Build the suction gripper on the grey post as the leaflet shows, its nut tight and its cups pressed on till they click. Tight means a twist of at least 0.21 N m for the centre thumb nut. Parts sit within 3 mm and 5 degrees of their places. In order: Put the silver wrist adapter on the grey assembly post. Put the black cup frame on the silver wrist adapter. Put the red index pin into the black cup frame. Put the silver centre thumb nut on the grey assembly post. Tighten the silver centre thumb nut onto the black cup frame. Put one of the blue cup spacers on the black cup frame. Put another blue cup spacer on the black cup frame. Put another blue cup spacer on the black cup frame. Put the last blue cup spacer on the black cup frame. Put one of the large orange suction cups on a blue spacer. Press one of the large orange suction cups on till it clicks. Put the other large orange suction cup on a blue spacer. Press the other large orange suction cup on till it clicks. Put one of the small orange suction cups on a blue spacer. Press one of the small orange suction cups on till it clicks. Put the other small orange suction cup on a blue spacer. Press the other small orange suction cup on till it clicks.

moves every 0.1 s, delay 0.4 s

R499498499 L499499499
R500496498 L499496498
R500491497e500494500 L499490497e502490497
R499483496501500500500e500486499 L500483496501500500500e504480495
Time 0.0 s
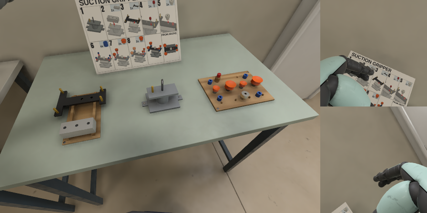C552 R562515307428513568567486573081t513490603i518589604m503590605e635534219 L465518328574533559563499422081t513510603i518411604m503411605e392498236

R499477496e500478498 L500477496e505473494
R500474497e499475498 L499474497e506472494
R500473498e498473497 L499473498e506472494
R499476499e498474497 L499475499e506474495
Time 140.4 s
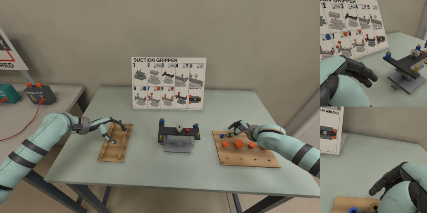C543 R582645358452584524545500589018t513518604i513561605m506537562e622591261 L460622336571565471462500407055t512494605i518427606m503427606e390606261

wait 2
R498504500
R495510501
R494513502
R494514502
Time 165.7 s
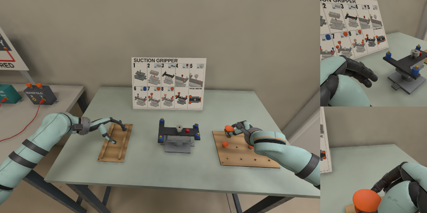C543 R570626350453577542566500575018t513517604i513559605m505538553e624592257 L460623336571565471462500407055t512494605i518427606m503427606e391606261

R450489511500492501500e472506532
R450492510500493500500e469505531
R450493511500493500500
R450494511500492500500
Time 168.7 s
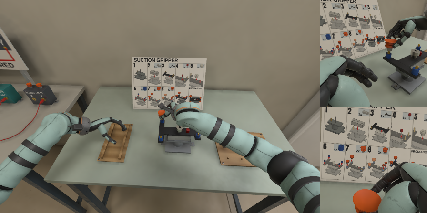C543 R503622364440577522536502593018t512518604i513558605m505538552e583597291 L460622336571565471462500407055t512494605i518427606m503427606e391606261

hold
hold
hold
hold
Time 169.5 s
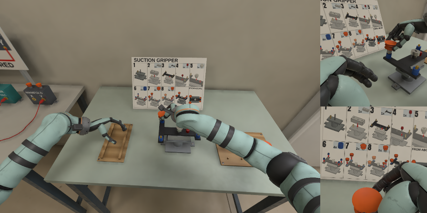C543 R503624364440577522536502593020t512516604i513559605m505538552e582598291 L460622336571565471462500407055t512494605i518427606m503427606e391606261

Rt500510498i501490498
Rt500504500i500496500
R501497499t500501500i500501500
Rt500499500
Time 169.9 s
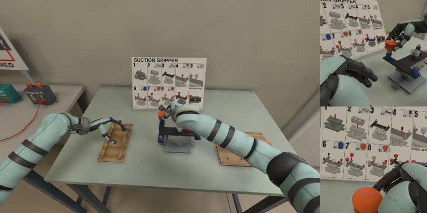C543 R503624364440577522536502593022t512515604i512561605m505538552e583598291 L460623336571565471462500407055t512494605i518427606m503427606e391606261

Rt500499500i500501500
Rt500498500i500501500
Rt501495500i501506500m500500502
Rm500499505
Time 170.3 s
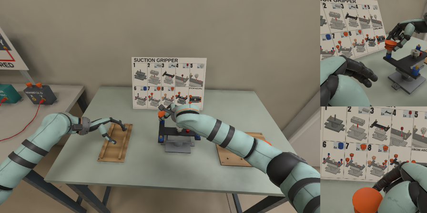C543 R503623364440577522536502593024t512514605i512563606m505538552e583598291 L460622336571565471462500407055t512494605i518427606m503427606e391606261

Rt501498500
Ri500502500m500500505
Rm500500505
Rm500500505
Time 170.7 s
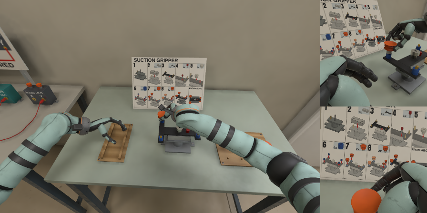C543 R503623364440577522536502593030t512510605i513567605m505537554e583598291 L460622336571565471462500407055t512494605i518427606m503427606e391606261

hold
hold
R501497498
R501494498
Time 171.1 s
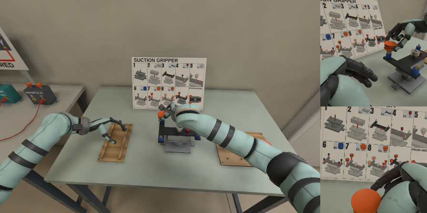C543 R503623364440577522536502593031t513509605i513569605m505537561e583598291 L460622336571565471462500407055t512494605i518427606m503427606e391606261

R501491499
R501489499
R501489499t500503500i500497500
R500491499499500497500t500508500i500492500
R500494499498500493500t500512500i500488500
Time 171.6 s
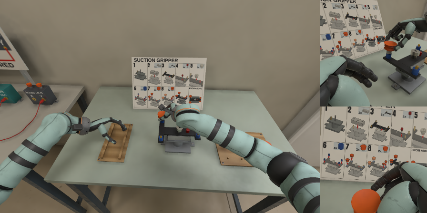C543 R503622364440577522536502593031t513509605i513569605m505537562e583597291 L460622336571565471462500407055t512494605i518427606m503427606e391606261

R500496499498500492500t500512500i500488500
R500497499498500493500t500511500e494490508
R499497499498500493500t500504500i500494500
R500497499498500493500t500504500i500496500
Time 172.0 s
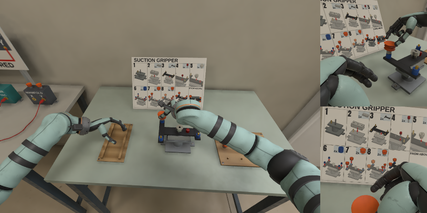C543 R503618364443580521536501593025t513513605i513565606m505537562e581595293 L460622336571565471462500407055t512494605i518427606m503427606e391606261

R500496499498500494500t500503499i500494499
R500497499498500495500t501515495i502484494m500500498
R501497499498500496500t500501500i500499500m500499500
R501498499499500497500
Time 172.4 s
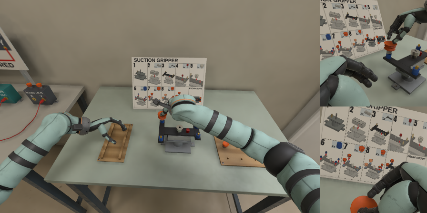C543 R503618364451585519537500593009t513524605i513555606m505537562e580592295 L460623336571565471462500407055t512494605i518427606m503427606e391606261

R500498499500500498500i499508503m500500501
R501498499500500498500
hold
hold
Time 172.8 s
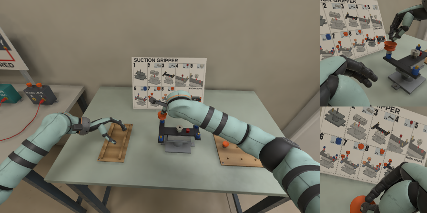C543 R503618364459590516536500593000t513531603i514546604m505536562e577590298 L460623336571565471462500407055t512494605i518427606m503427606e391606261

R500501499
R500504499
R500505499
R500504499
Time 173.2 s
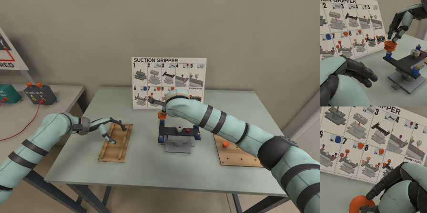C543 R503618364461591516536500593005t513526605i513551606m505537562e576589298 L460623336571565471462500407055t512494605i518427606m503427606e391606261

R500506499
R500507500
R500507500i499501500
hold
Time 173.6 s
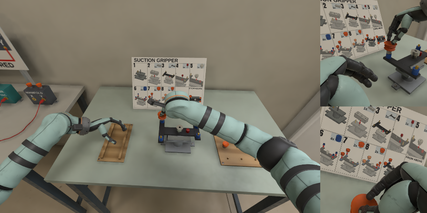C543 R503619364461591516536499593005t513526605i513551606m505537562e576590298 L460623336571565471462500407055t512494605i518427606m503427606e391606261

Rt499500500
Ri499501500
R500505500
R501496499t498500500
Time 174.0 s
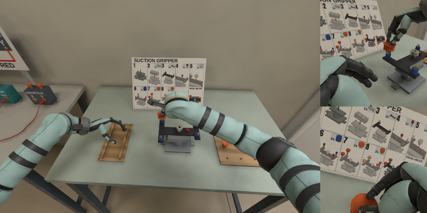C543 R503620365461591516536499593005t514527604i513551605m505537562e575591299 L460623337571565471462500407055t512494605i518427606m503427606e391606262

R504487498t498496500i499504499
R519480495501503501500t499490500i499509500
R536481490502506502500t501486500i500514500e531497493
R547490486502507502500t501483500i500517500
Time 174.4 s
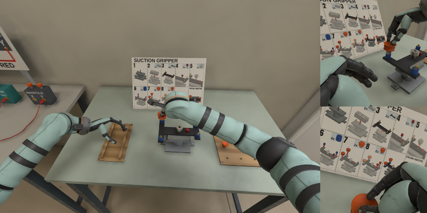C543 R503620365461591516536499593005t513527604i513552605m505537562e575590298 L460623337571565471462500407055t512494605i518427606m503427606e391606262

R553498485502508502500
R555502486502509503500
R554503487502509503500i500503500
R554503486502509502500e539499471
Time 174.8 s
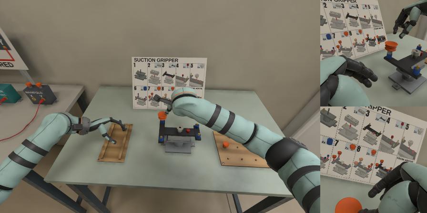C543 R513613362460590520542499591020t512517604i512562605m505537562e588590294 L460622336571565471462500407055t512494605i518427606m503427606e391606260

R554503486502509502500
R554503486502509502500
R554503486502509502500
R554503486502509502500
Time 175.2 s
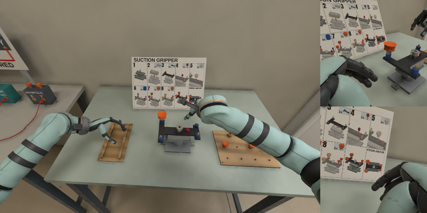C543 R536614357460587528553498585034t513507604i513572605m505537562e605592282 L460622336571565471462500407055t512494605i518427606m503427606e391606261

R553505486502509502500e528488465
R552507487502509502500e525486465
R552509487502509503500e521487465
R551512487502509502500e517488467
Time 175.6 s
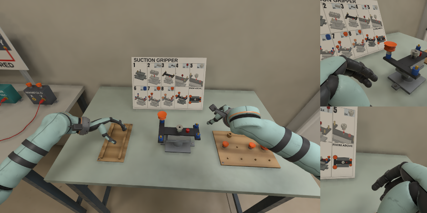C543 R560616352461585536564497577035t513507604i513572605m505537562e620589267 L460622336571565471462500407055t512494605i518427606m503427606e391606261

R551514487502509502500
R550516487503509502500
R549518487503509502500
R549519487502510502500
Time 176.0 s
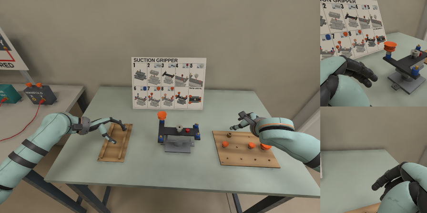C543 R583620347463582544574498567035t513507604i513572605m505537562e630583252 L460622336571565471462500407055t512494605i518427606m503427606e391606261

R548521488502509502500e504496480
R543523490502508502500e501502486
R535524492502507501500e498509490
R520523496501505501500
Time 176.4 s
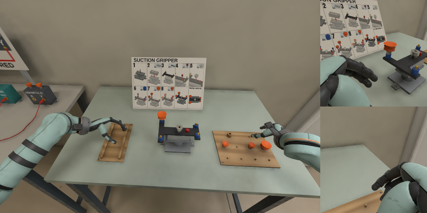C543 R606628342466579551583499556035t513507604i513572605m505537562e633580239 L460622336571565471462500407055t512494605i518427606m503427606e390606261

R505520501
R499511501
hold
hold
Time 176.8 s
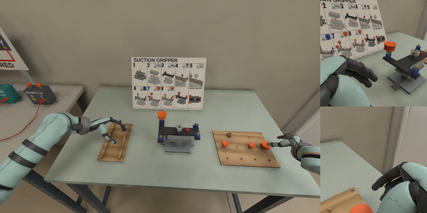C543 R623638339470576557588500547035t513507604i513572605m505537562e633583235 L460622336571565471462500407055t512494605i518427606m503427606e390606261

hold
hold
hold
R499499500
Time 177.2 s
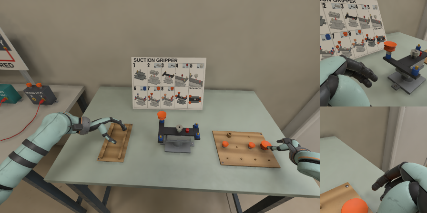C543 R624643340470576557589500546035t513507604i513572605m505537562e632586235 L460622336571565471462500407055t512494605i518427606m503427606e391606261

hold
R499499500
hold
R499498499
hold
R499501501
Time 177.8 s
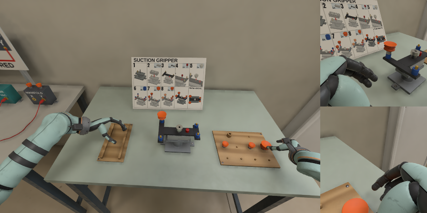C543 R623643340470576557589500546035t513507604i513572605m505537562e632586236 L460622336571565471462500407055t512494605i518427606m503427606e390606261

R497506503
R496510505
R496513506
R497512505
R497509504
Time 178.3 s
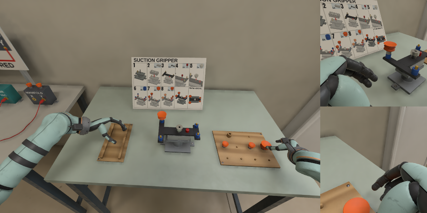C543 R623644341470576557589500546035t513507604i513572605m505537562e631587236 L460622336571565471462500407055t512494605i518427606m503427606e390606261

R497505502
hold
hold
Rt500504500i500497500
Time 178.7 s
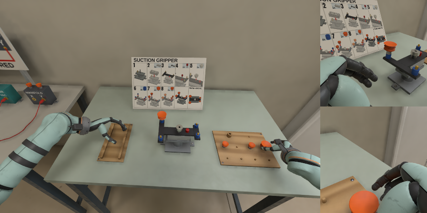C543 R621650343470576557589500546035t513507604i513572605m505537562e628593239 L460622336571565471462500407055t512494605i518427606m503427606e390606261

Rt500506500i500494500
hold
Rt500505500i500495500
Rt500504500i500495500
Ri500495500
Rt500504500i500495500
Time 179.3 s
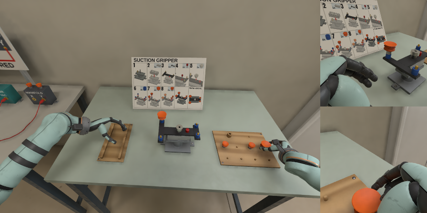C543 R621651344470576557589500546031t513509604i513570605m505537562e628594239 L460622336571565471462500407055t512494605i518427606m503427606e390606261

Rt500502500i500498500
Rt501507499i501494499m500500498
Rt501511498i502490498m500500497
Rt501512498i502489498
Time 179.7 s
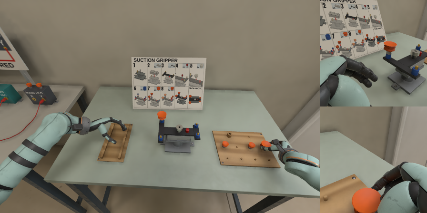C543 R621651344470576557589500546024t513514604i513564605m505537562e628594239 L460622336571565471462500407055t512494605i518427606m503427606e390606261

Rt501513498i501488498m500500497
Rm500500497
hold
Rm500500497
R500497499
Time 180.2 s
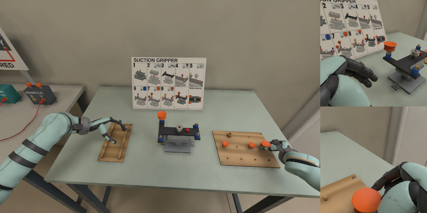C543 R621651344470576557589500546020t513516604i514562605m505537559e628594239 L460622336571565471462500407055t512494605i518427606m503427606e390606261

R500490499
R497481499m500500498
R487474499501497500500e507485500
R475470499501494500500t500512498i501488498m500500498e508483501
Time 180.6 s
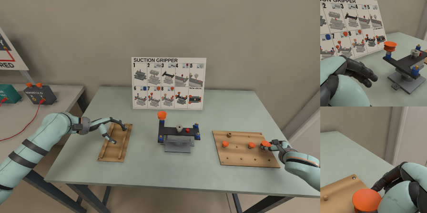C543 R621651344470576557589500546019t513517604i513561605m505537556e628594239 L460622336571565471462500407055t512494605i518427606m503427606e390606261

R465468498500492500500e506485503
R459468498500491500500e504488505
R456467499500490500500e502490510
R454470499500489500500e501493512
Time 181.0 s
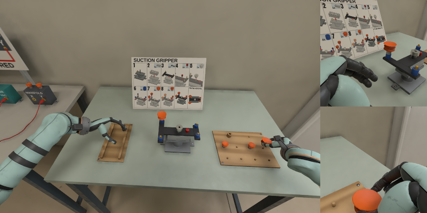C543 R615641344468576557587499550018t513518604i513560605m505537554e631588239 L460622336571565471462500407055t512494605i518427606m503427606e390606261

R452473499500489500500e499497514
R451476499500489501500e496501517
R449480499500489501500e493506519
R448484498500490500500e490510522
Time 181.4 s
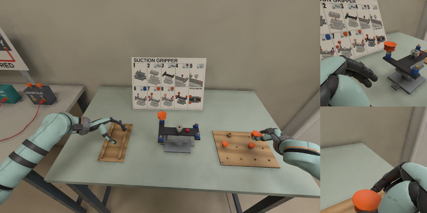C543 R597627343461576551579499561017t513519604i513559605m505537553e632583242 L460622336571565471462500407055t512494605i518427606m503427606e391606261

R448487498500490500500
R447491499500489500500
R447494499500489501500
R446495498500490501500e478516528
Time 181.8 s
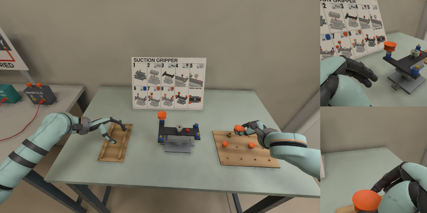C543 R577620342454576545570499572017t513519604i513559605m505537553e630585248 L460622336571565471462500407055t512494605i518427606m503427606e391606261

R447495498500490500500e476514530
R447495498500490500500e473513529
R447495498500490500500e470512528
R447494499500490500500e468510528
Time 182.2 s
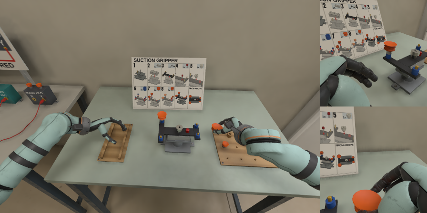C543 R550617341447576537556500583016t513519604i513559605m505537553e620594262 L460623336571565471462500407055t512494605i518427606m503427606e391606261

R447495498500490501500e467508527
R447496498500490501500e466506525
R450498498500490500500e467504522
R456502498500491500500e470504517
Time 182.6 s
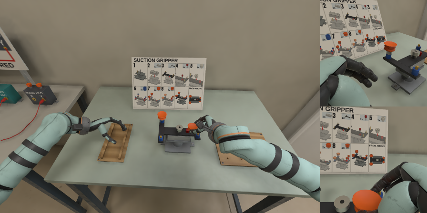C543 R527615340442577528543499590016t513519604i513559605m505537553e607599274 L460623336571565471462500407055t512494605i518427606m503427606e391606261

R473510498500495501500e482505507
R490515499500498501500e494506498
R500510499
hold
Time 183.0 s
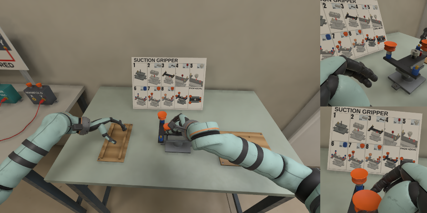C543 R504615339439577519530500596016t513519604i513559605m505537553e592601284 L460622336571565471462500407055t512494605i518427606m503427606e391606261

hold
hold
hold
hold
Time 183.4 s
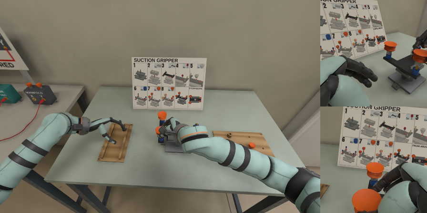C543 R502620339438577518528500596018t513518605i513560605m505537553e591603283 L460623336571565471462500407055t512494605i518427606m503427606e391606261

hold
R502498499
hold
hold
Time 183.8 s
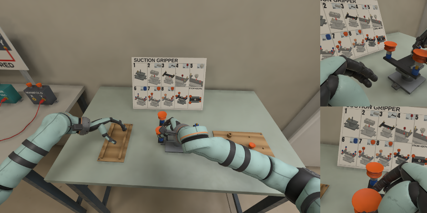C543 R502620339438576518528500596020t512517605i512561606m505537553e591603283 L460623336571565471462500407055t512494605i518427606m503427606e391606261

hold
R501500498500500501500
R501500498501500502500
R501501499
R501502499
R501503499
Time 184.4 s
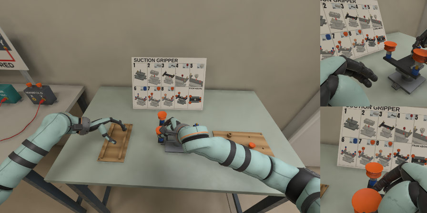C543 R502620339438576518528500596021t512516605i512562606m505537553e591603283 L460623336571565471462500407055t512494605i518427606m503427606e391606261

R501503499
R501503498
R501503498
hold
